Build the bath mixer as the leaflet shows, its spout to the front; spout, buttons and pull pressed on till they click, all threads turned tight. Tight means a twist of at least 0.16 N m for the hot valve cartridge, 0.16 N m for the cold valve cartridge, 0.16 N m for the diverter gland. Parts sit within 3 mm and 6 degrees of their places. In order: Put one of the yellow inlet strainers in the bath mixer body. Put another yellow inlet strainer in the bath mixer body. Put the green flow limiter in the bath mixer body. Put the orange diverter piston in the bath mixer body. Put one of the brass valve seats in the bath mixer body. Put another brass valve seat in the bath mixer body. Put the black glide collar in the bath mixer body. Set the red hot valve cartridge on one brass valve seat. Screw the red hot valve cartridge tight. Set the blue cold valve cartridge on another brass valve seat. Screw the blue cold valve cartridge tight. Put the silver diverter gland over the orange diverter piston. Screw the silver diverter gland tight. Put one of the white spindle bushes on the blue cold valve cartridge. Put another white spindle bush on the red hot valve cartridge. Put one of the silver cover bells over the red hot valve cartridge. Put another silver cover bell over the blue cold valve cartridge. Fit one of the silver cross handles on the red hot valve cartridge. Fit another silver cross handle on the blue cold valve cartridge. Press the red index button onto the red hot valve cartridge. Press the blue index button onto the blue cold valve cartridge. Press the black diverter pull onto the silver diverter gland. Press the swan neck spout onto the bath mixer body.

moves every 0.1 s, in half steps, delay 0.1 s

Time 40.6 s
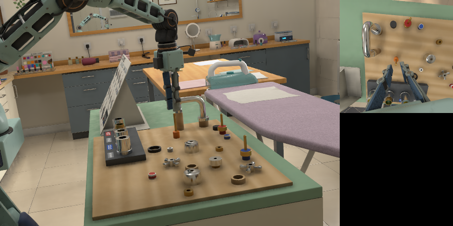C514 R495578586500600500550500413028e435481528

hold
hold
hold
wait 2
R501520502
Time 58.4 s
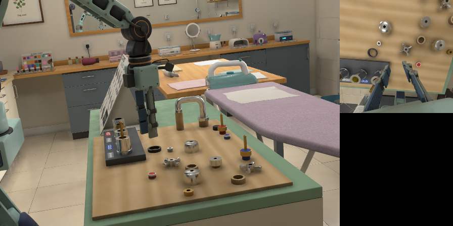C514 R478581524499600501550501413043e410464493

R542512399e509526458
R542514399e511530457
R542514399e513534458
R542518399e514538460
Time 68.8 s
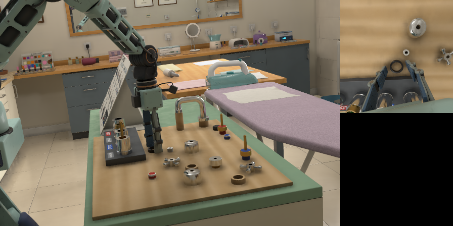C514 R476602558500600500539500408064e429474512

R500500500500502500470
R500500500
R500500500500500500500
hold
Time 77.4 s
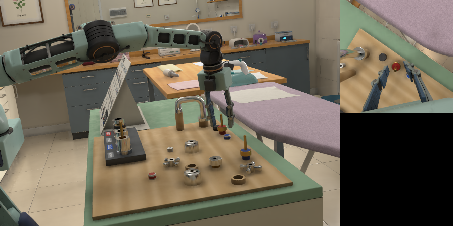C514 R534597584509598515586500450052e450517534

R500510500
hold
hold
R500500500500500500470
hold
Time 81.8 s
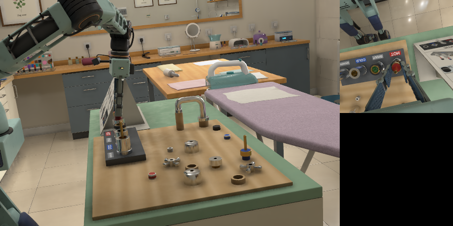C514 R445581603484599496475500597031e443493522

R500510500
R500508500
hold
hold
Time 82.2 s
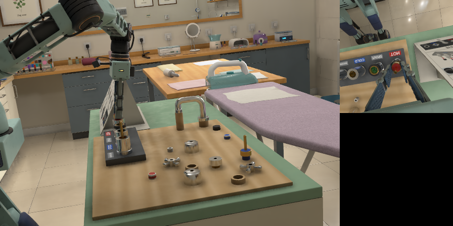C514 R445583603483599496475500597031e443494522

R500504500500500500510
R500504500500500500509
hold
hold
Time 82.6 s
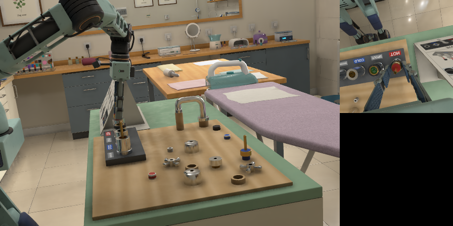C514 R445583603483599496475500597040e443494522

hold
hold
R498498501502500492500
R497496499504500482500
R495496498505500476500
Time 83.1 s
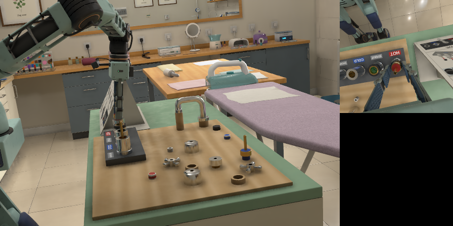C514 R445583603490599497476500597040e441491521

R496496500506500478500
hold
R500498500503500496500
hold
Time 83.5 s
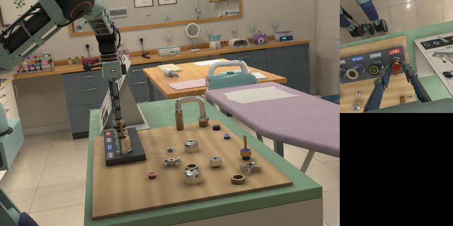C514 R444583603500600500476500597040e438486519

hold
R500500500500498500481
hold
hold
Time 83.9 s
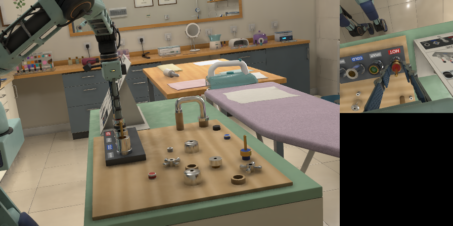C514 R444582603500600500475500597033e438486519

hold
hold
hold
hold
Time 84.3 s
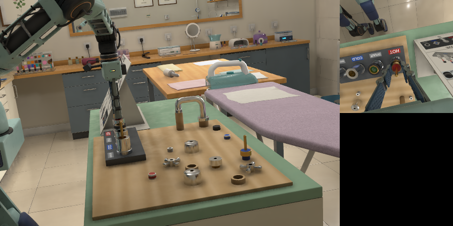C514 R444582603500600500475500597031e438486519

hold
R500502500
R500502500500508500500e504504503
R500502500500544500500e497492506
R500502500500582500500
R500502500500600500500
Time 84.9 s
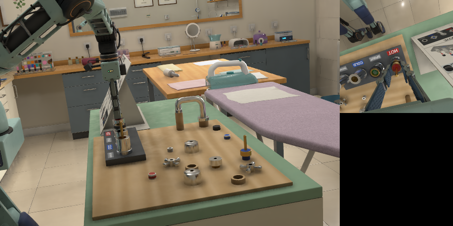C514 R444583603500600500506500600031e437483520

R500502500500604500500
R500502500500604500500e476470518
R500502500500606500500
R500502500500606500500
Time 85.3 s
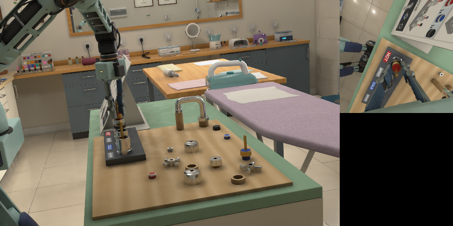C514 R444583603500600500575500566031e431476524

R500502500500604500500
R500502500500606500500e473474522
R500502500500604500500
R500502500500606500500
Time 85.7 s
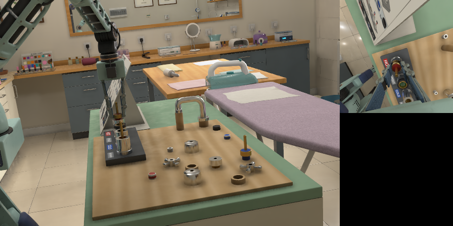C514 R444583603500600500600500493031e425469529

R500502500500604500500
R500502500500606500500
R500502500500602500500e474482519
R500502500502602499500
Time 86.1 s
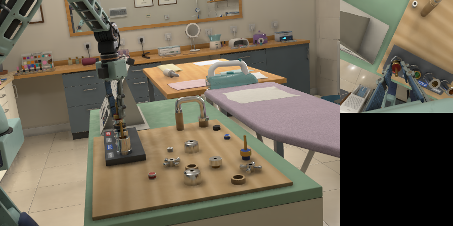C514 R444583603500600500566500425031e418464535

R500502500502606499500
R500502500501604502500
R500502500501604502500
R498502501502606499500e478488519
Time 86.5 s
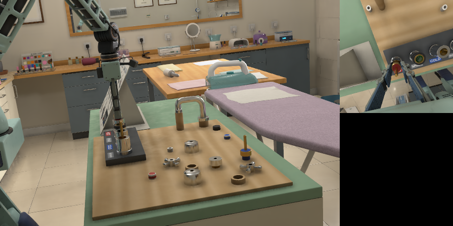C514 R444583603499600500494500400031e412461540

R498502501502606499500
R498502501502604499500
R499500503502602499500
R499500503502606499500
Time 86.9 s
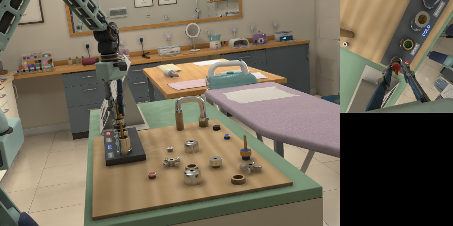C514 R444583603500600500426500433031e407459544

R501500502502606499500
R501500502502604499500e483496514
R501500502500604500500
R501500502500606500500
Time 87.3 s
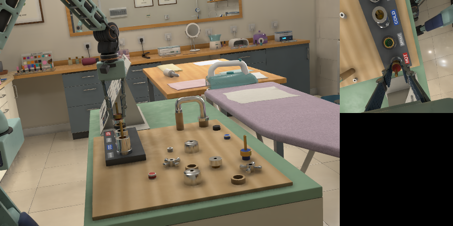C514 R444583603500600500400500505031e403458548

R501500502502602499500e472494527
R501502502500580500500e463496537
R501502502500560500500
R501502502500550500500
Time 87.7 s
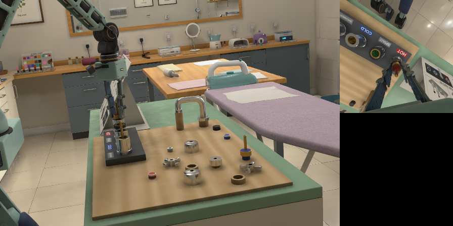C514 R444583603500600500422500562031e396457555

R501502502500548500500
R501500502499534498500
hold
hold
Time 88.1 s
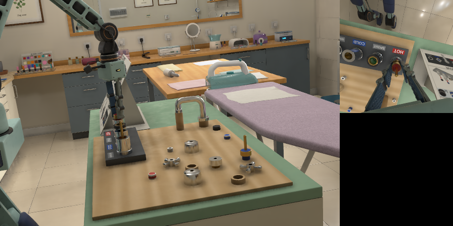C514 R444583603500600500440500580031e386459566

hold
R501500502499498498511
hold
hold
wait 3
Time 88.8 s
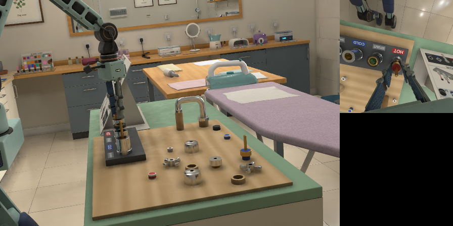C514 R444583603500600500440500580035e386459566

hold
R500500500500500500500
R500500500500488500500e495502507
R500500500500448500500e496502505
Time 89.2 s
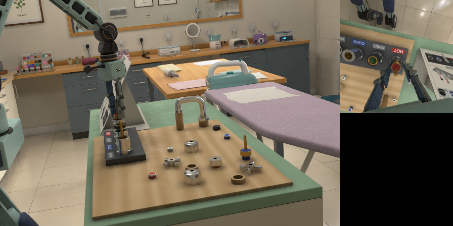C514 R444583603500600500439500579042e385459566

R499502498500412500500
R501500497500396500500
R502500499500394500500
R501500502499394498500
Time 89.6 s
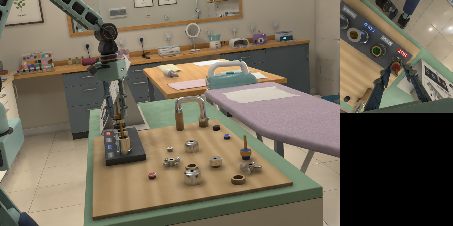C514 R444583603500600500404500527042e388458563

R500500500499394498500
R499500498498396501500
R500500500498394501500
R501500502500396500500
